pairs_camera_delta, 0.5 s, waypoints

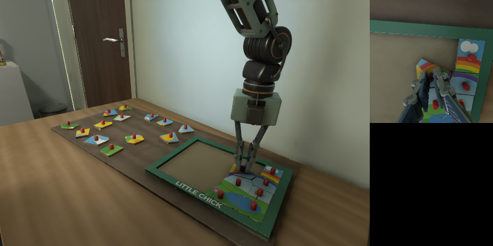R 150 100 504, -4 91 42, 96 15 -25, 10. Base. Camera 1061, 4 -91 -41

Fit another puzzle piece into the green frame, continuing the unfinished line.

position x=+0 y=+1 z=-1 rotation rx=-0.1 ry=+0.0 rz=+0.0 grip=+16 | base forward=+0 left=+0 turn_left=+0.0
